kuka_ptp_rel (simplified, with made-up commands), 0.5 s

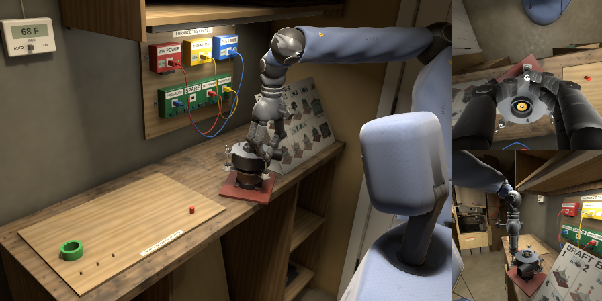R joints 162 44 -132 119 -83 48 73, 557 -311 164, 0 0 -100, 23 97 0, 7, tips 0 -16 177, 15 14 177, -15 15 178. Torso joints 358. Base. Camera -30 583 654, 58 -70 -42, -76 -65 4

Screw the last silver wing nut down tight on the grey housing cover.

PTP_REL {A1 0.92, A2 -2.07, A3 -0.73, A4 -2.73, A5 -0.65, A6 2.05, A7 -12.68}
GRIP(7.6)
SET_thumb({thumb_x 0.0, thumb_y -2.0, thumb_z 1.3})
SET_index({index_x 0.0, index_y 5.8, index_z 2.3})
